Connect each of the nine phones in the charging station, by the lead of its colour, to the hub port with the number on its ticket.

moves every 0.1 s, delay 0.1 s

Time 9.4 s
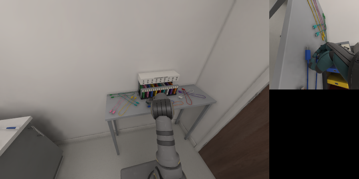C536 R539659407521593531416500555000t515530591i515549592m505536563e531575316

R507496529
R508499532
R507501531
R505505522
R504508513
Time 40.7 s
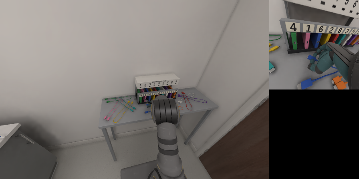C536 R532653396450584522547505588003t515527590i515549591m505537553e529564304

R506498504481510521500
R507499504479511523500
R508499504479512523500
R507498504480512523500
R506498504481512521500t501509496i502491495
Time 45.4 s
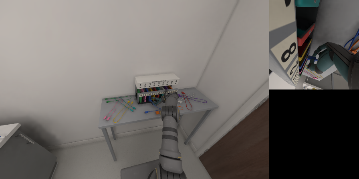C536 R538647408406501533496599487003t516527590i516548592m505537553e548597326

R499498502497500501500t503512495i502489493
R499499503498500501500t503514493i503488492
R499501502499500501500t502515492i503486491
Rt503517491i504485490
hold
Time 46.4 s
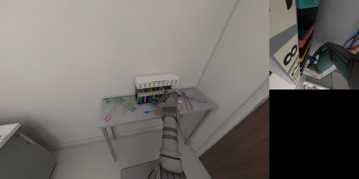C536 R538647408406500533494599484003t516527590i515549592m505537553e549598327

R498500504500501500500t504523486i505480484
R498500505501502501500
R497500505501503501500
R497500506502503501500
R497499506
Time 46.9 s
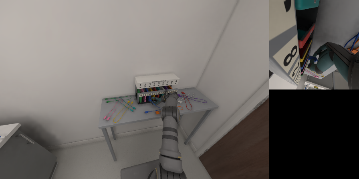C536 R538647409407499536493599485003t515527591i515549592m505537553e548597327

R497499506
hold
hold
hold
R497500503507508494500
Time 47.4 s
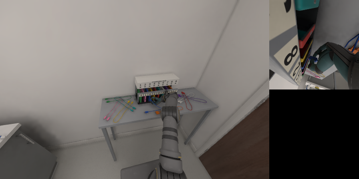C536 R538647409407499537493599486003t515527591i515549592m505537553e548597327

R497501501512515489500e472456486
R496500498511514489500
R497500497506508493500
R499500498502502496500
R500500499501500497500
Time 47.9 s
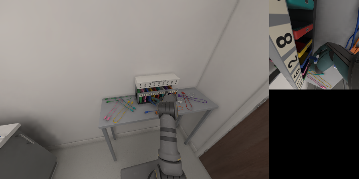C536 R537647409414504550503600498003t516528591i515548592m505537553e540584322

R499500500499500501500t503521487i505481486
R499500501499500504500t502517490i503484490m500501499
R499500501499500502500t502513493i503488493
R500500502501500498500t501512494
R499500503t502514493i503487492
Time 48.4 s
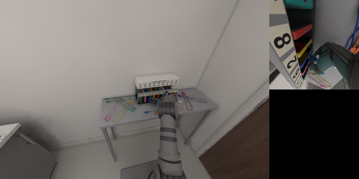C536 R537647409414504550503600498003t517527591i515548592m505538552e541585322

R499500503500500500500t502517491i504485490m500500501
Rt502519489i504483488
Rt502521487i504481486
Rt503522486i505480485
hold
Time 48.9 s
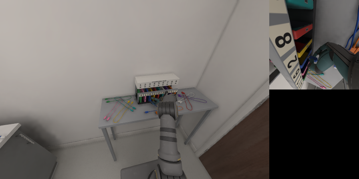C536 R537647409414504550503600497003t516528591i515548592m505538553e541585323

hold
R500500501
R500500499
R500499499
hold
Rt502519489i504483488
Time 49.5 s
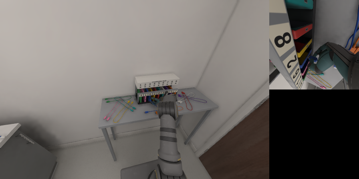C536 R537647408414503550503600498003t517528591i515548592m505538553e541584322

Rt501515492i503486492m500500499
R500499500t500511494i502490494
hold
hold
hold
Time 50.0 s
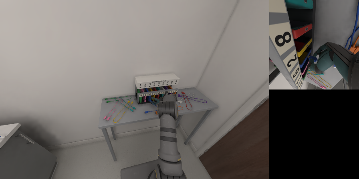C536 R537647408414504550503600498003t517528591i515548592m505538552e541584322

hold
hold
R500500500504500496500
R500501500508500493500
R500501501508500494500
R500500503505500497500
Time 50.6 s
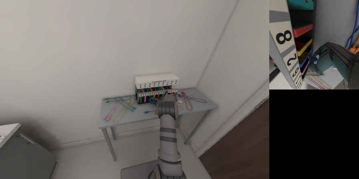C536 R537647408414505550508600503003t516528591i515548592m505538552e539582321

R500500504
R499500505
Rt501513493i503487492m500499501
Rt501515492i503485491
Rt502517490i504484489
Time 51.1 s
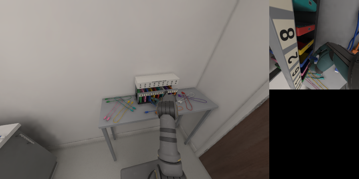C536 R537647409414505550509599506003t515528591i515548592m505538552e540583322

Rt502519489i504482487
Rt503521487i505480485
Rt503522486i505480484
hold
hold
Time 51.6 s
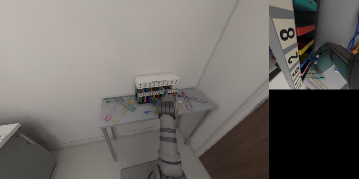C536 R537647409414505550509599506002t515528591i515548592m505537553e540583322

hold
hold
hold
R499499503
R499499504
R499499505
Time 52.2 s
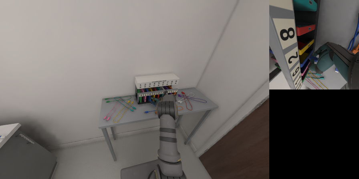C536 R537647410414505550509599506002t515528591i515548592m505537553e539583322

R499499506
R498499507
R498499507
R497500508
hold
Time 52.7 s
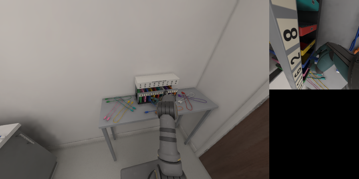C536 R537647411414505551509599506002t514528591i515548592m505537553e540584322

R498499506
hold
hold
R499499504
R500499503
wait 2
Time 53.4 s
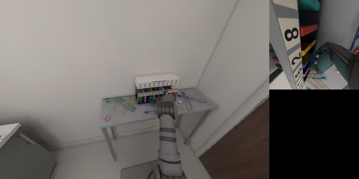C536 R536647411414505551509599506002t514528591i515548592m505537553e540584322

R500500502t504517490i504484490
R500500501t501506497i501494497
Rt500499500i500501500
R500500500
Rt500498500i500502500
R501500500t500498500i500502500
R503499498t500494501i499506500m500500502
R507498495t500495500m500499505
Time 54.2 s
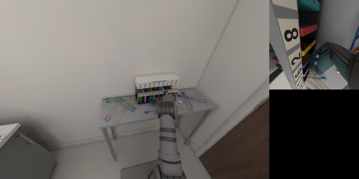C536 R537647411414505551509599506007t514524591i515552592m505537553e540584322

R510495492t500498500m500500505
R511489489m500500505
R509479488m500500505
R507471487501499499500t500501500
R506471488504495496500m500500503
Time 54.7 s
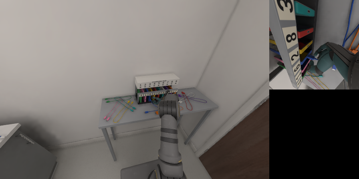C536 R541641406414505551509599506011t514522591i514556592m505537561e540579318

R507478488508489492500
R510489490513483487500m500500501
R513498491518478483500
R514504491520475480500
R513506491521475480500
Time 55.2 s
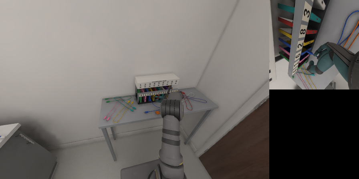C536 R545637401406515529524592530011t514523591i514556592m505537562e542576316

R513505490522475480500
R513505490522475480500e503501500
R512505490522474480500e502500500
R512505490522474481500e503500500
R511505489523474481500
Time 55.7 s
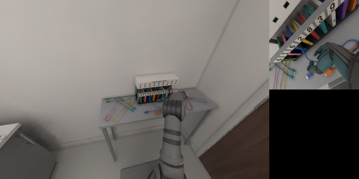C536 R551640396408539502529567568011t514523591i514556592m505537562e544577316

R512505489523475482500
R511505489523475482500
R511505489523474482500
R511505488523474482500
R511505488523474482500
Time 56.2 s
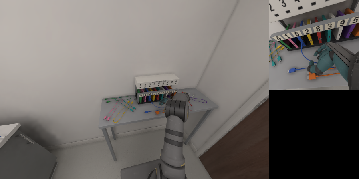C536 R556643390425565487511531594011t514523591i514556592m505537562e547575314

R511505488523474483500
R510505488522475484500
R508505490518479488500
R506503493513485491500
R503501496507492495500
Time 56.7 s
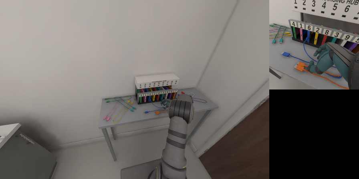C536 R561646385446583488481502598011t514523591i514556592m505537562e549573312

hold
hold
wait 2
R491505498500499500500
R482510496
R470517493500498500500
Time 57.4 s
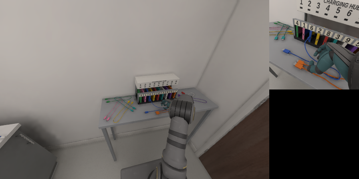C536 R560647385448584488478500598011t514523591i514556592m505537562e548572312

R464520492500498500500
R460522491500497500500
R463522491e485497500
R473520493500498499500e489500502
R485517496
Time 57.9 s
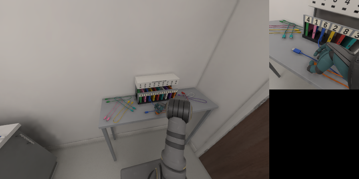C536 R544656381448584487475500597011t514523591i514556592m505537562e543571311

R494514499
R499511501
R505508502
R510504503
R514501503
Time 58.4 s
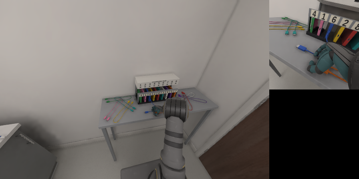C536 R542661381449585486474500597011t514523591i514556592m505537562e544573313

R516501503
R517501504
R516501504
R515501504
R512501503
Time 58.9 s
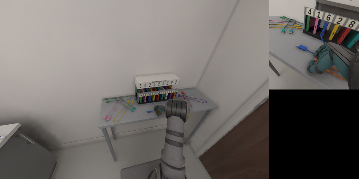C536 R549662382449585486474500597010t515523591i514556592m505537562e547575315

R508502503t500500499
hold
hold
R501502500
hold
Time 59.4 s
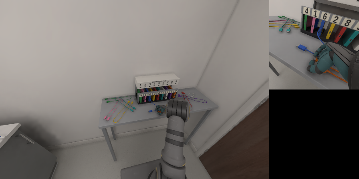C536 R551662383449585486474500597010t515523590i515555591m505537562e548576315

hold
R500500501500500500500
Rm500500501
hold
hold
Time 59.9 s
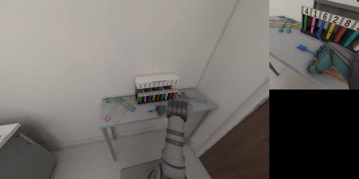C536 R551662383449585487474500596010t515523590i515555591m505536562e547576315

hold
Ri500502500
hold
Ri499502500
Rt500500501
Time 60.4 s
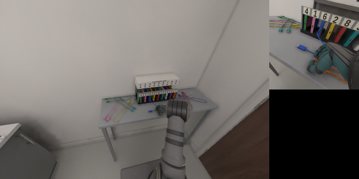C536 R551662383449585487474500597010t515523590i515556591m505536563e547576315

Rt499495501i498506501
Rt499492500i498510500
Rt499492500i498511500
Rt499493500i498509500
Rt499498500i498506500
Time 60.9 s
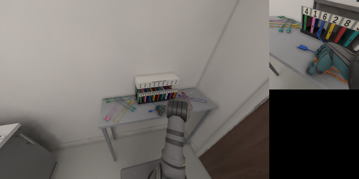C536 R551662383449585487474500597022t514516590i513564591m505536563e547576315

Ri499504500
Rt500505499i500495499m500500499
Rt501512497i502487497m500500497
Rt501519495i503480494
Rt500497501i500501501m500500501
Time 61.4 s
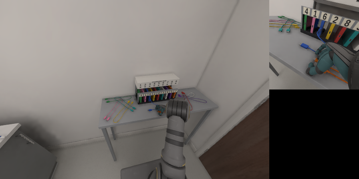C536 R551662383449585486474500597014t514521589i514560589m505537561e547576315

Rm500500502
R500499500i498511504
Rt499493501
Rt499496501
R500499500
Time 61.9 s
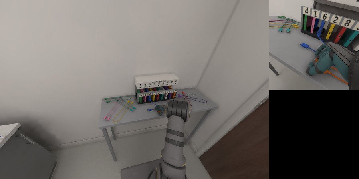C536 R551662383449585486474500597021t514516590i514563591m505537562e547576315

R501497500
R501495499t500498500
Rt500500499
R500498499499500500500
Rt500501500
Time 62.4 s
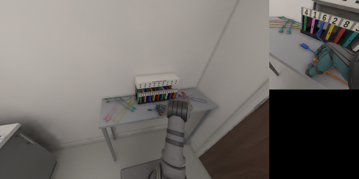C536 R551660383449585486474500597023t513514590i513564591m505537562e547575315

hold
hold
Rt500503500i500496500
Rt501504500i501495500
hold
Rt501503500i501495500
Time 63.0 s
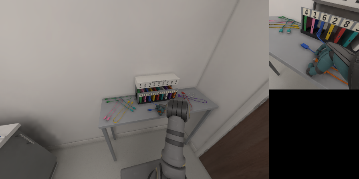C536 R551660383449585486474501597018t514517591i514560591m505537562e547575315

Rt500502500i500496500
Rt500503500
Rt500503500
Rt500503500
Rt500502499i501496499
